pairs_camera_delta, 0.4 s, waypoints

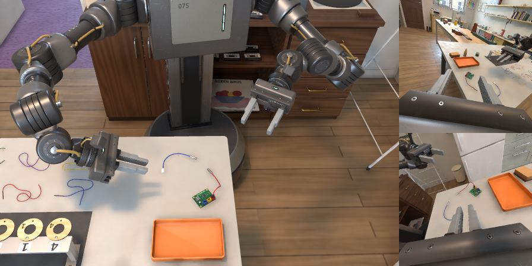R -142 82 830, 86 27 43, 5 80 -60, 13. L 150 -24 869, -50 79 -37, -86 -39 32, 62. Camera 773, 2 -68 -73

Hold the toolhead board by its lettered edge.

R: position x=+69 y=+42 z=-25 rotation rx=-6.7 ry=-11.2 rz=-2.7 | L: position x=-86 y=+69 z=+4 rotation rx=+9.9 ry=-17.8 rz=-21.2
